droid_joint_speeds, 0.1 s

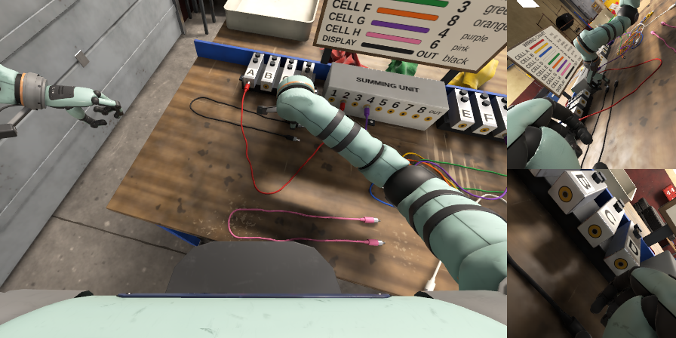R joints 46 23 -41 95 51 -124 109, 530 -122 22, -4 -9 -99, 94 -35 0, 13, tips 14 21 90, 14 58 92, 5 36 62. L joints 17 66 -1 100 140 -87 -33, 431 321 142, 8 -29 -95, -28 91 -30, 13, tips 14 -21 90, 14 -58 91, 5 -36 62. Torso joints 271. Base. Head 0 57. Camera 111 2 529, 46 0 -89, 0 -100 0

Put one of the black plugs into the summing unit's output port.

[-0.01, 0.01, -0.11, -0.16, -0.16, 0.28, -0.08, 0.84, 0.000, 0.000, 0.000, 0.000, 0.000, 0.000, 0.000, 0.000, 0.000, 0.01, 0.00, 0.00, -0.01, 0.00, 0.00, 0.00, 0.84, 0.000, 0.000, 0.000, 0.000, 0.000, 0.000, 0.000, 0.000, 0.000, 0.000, 0.000, 0.000, 0.00, 0.00, 0.00]
